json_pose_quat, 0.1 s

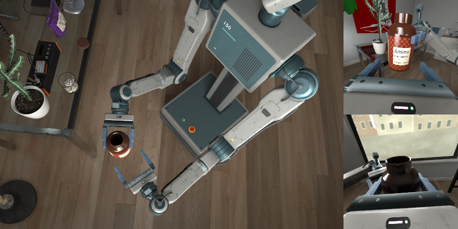R 696 -35 999, 65 75 -12, 75 -66 0, 89. L 695 35 937, -9 -99 -9, -100 9 0, 110. Camera 742 177 1987, -28 -17 -94, -76 64 11
{"right": {"position": [0.696, -0.035, 0.999], "rotation": [0.273, -0.681, -0.311, -0.604], "gripper": 0.089}, "left": {"position": [0.695, 0.035, 0.937], "rotation": [0.498, 0.496, -0.546, 0.457], "gripper": 0.110}}

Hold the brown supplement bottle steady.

{"right": {"gripper": 0.079}, "left": {"position": [0.690, -0.014, 0.932], "rotation": [0.497, 0.496, -0.546, 0.457]}}
